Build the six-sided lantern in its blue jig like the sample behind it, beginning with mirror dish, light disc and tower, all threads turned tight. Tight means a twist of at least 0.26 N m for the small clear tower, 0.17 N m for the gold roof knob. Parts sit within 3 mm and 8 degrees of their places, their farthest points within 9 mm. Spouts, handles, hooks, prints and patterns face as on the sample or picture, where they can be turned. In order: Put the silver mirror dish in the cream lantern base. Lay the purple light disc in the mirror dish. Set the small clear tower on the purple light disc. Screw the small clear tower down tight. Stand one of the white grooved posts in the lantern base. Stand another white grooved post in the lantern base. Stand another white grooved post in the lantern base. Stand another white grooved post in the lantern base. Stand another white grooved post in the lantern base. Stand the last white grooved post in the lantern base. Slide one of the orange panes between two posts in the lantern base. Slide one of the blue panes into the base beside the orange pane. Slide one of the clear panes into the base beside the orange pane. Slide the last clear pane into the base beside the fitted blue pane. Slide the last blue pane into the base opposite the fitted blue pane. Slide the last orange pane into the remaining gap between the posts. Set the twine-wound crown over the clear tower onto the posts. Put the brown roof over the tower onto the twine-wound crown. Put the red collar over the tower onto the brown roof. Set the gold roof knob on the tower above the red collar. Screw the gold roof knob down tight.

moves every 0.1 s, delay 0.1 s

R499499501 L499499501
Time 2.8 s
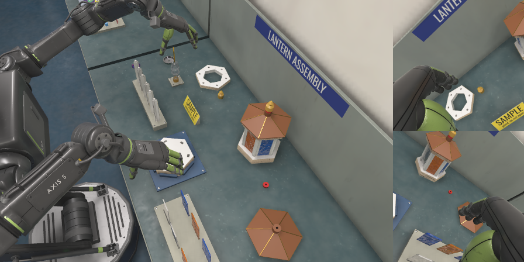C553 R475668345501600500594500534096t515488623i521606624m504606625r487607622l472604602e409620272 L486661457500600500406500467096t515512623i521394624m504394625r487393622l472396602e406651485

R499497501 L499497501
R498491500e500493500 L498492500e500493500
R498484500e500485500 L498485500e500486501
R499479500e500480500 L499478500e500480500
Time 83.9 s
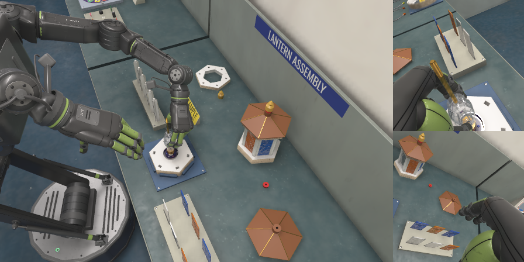C553 R456634339500600500599500511096t515488623i521606624m504606625r487607622l472604602e374585284 L478711398467593486460500592032t513478624i524431625m506430625r490457556l478458551e427657474

L498499503500471499500i500497500m500497500
L498499502500470499500t501501500i500498500r500502503l501502503
L497498501500471500500r500501503l500501503
L496498501499473500500r500502506l500501504e497492510
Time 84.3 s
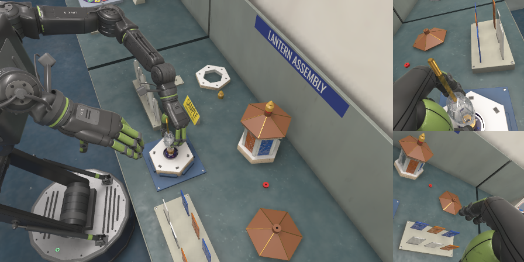C553 R456634339500600500599500511096t515488623i521606624m504606625r487607622l472604602e374585284 L477711398476593474425500567040t514481624i524426625m506425625r490457557l478458552e425651486

L496499500499474500500r500501504l500501502e494511507
L497500501500471500500l500500502e493522503
L499499502500467500500r500500502l501502503
L499498501500463500500r500500502
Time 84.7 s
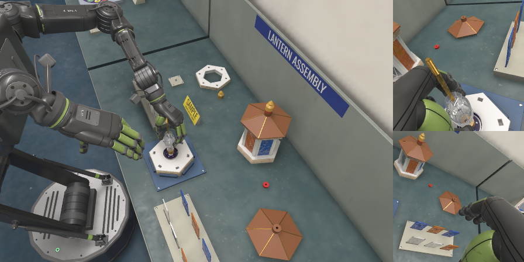C553 R456634339500600500599500511096t515488623i521606624m504606625r487607622l472604602e375585284 L476711398488593466405499531041t514481624i524426625m506425625r490459562l478460556e423653490

L498498499500459500500r500500502l501501503
L497498499500455499500r500500502e507518468
L497499499501454499500
L497499499501453500500
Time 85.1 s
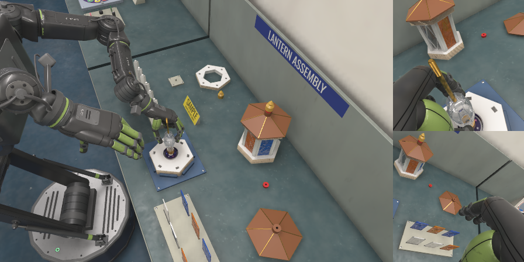C553 R456634339500600500599500511096t515488623i521606624m504606625r487607622l472604602e375585284 L477711398510593464404499472041t514481624i524425625m506425625r490459565l479461559e423662481

L497499499500453500500e507512446
L497500498501453500500
L497500498501453501500e506494442
L497500498501455501500e507481445
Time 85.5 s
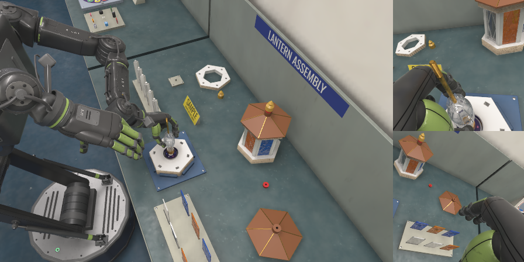C553 R456634339500600500599500511096t515488623i521606624m504606625r487607622l472604602e375585284 L477711398531593479446499416041t514481624i524425625m506425625r490459565l479461559e425668459

L498497499501461500500e503482452
L498498499500469500500e501482461
L499498500500482500500
L499498501500494500500
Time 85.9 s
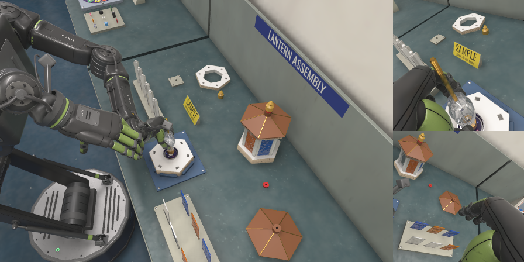C553 R456634339500600500599500511096t515488623i521606624m504606625r487607622l472604602e375585284 L477711397536593500502499400041t514481624i524425625m506425625r490459565l479461559e427660439

hold
hold
L499500501t501496500i500505500m500505500
Lt501495500
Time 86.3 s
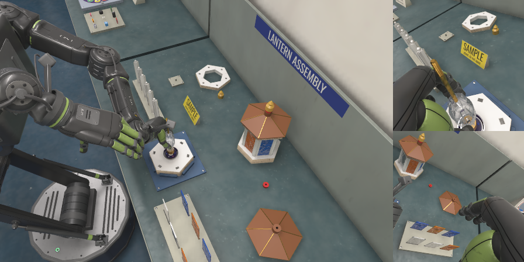C553 R456634339500600500599500511096t515488623i521606624m504606625r487607622l472604602e375585284 L477711397536593502507499400041t514481624i524425625m506425625r490459565l479461559e427659437

Li500505500m500505500
L499499501500503500500t500496500i499500500m500503500
L498499502500514500500t500494499i499504499m500504499
L499499502499527500500t501482496i499510498m499509497r500500497l500499498e507496532
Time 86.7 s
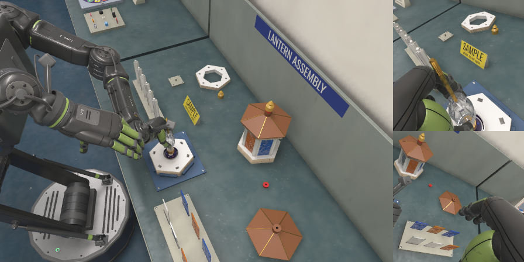C553 R456634339500600500599500511096t515488623i521606624m504606625r487607622l472604602e375585284 L477711398536593502506500400032t515477624i524429626m506430626r490459565l479461559e427659438

L500499503499539500500t501479494i499513497m499511496l501500497
L500499504500548500500t501481494i499511497m500510496r500500497l501500497e506486554
L500499504500552500500t501481495i499512498m500511497r500500497l501499497e501485559
L501499504499553500500m500510497l501500498e496484560
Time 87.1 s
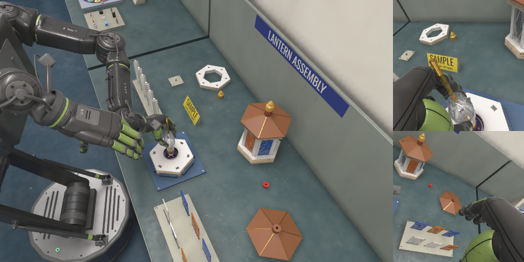C553 R456634339500600500599500511096t515488623i521606624m504606625r487607622l472604602e375585284 L477711398531593482452500412029t515475624i524431625m506431625r490459563l479461557e430656457

L501499503499553500500t501482495i498511497r500500497l500500498e492483556
L501499502500552500500t500485496i498508498m500507498l500500498
L501500501500551501500t500489497i499506498m500505498r500499497l500500498e490482537
L500500500500548501500t499492498i499506499m500504499l500499498
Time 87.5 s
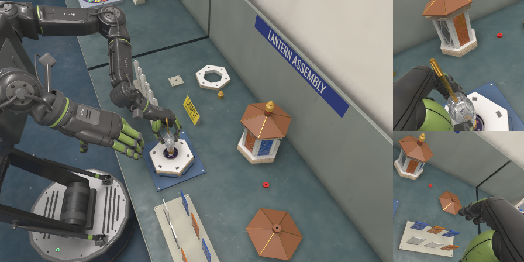C553 R456634339500600500599500511096t515488623i521606624m504606625r487607622l472604602e375585284 L477711398509593465404500473029t516475624i524431626m506432625r490459559l479461554e427649481

L500500500499538500500r500499498e498480511
L500499500499527500500t499491498i499508498m500507498r499499498
L499500500499521501500t500490498i499509498m500508498l500499499
L499500500499519501500r500499499
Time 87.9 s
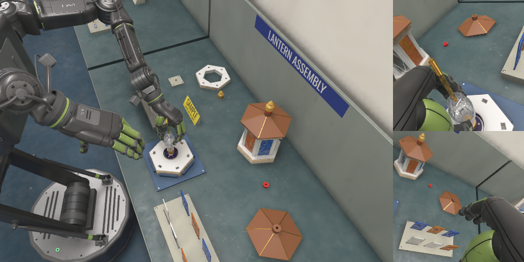C553 R456634339500600500599500511096t515488623i521606624m504606625r487607622l472604602e374585284 L477711398489593466405500531029t515475624i524430626m506430625r490458557l479460552e426640488

L500499500500519501500l500499499
L500500500500520500500
L500500499500522500500e499532496
L500499499500524501500e497542493
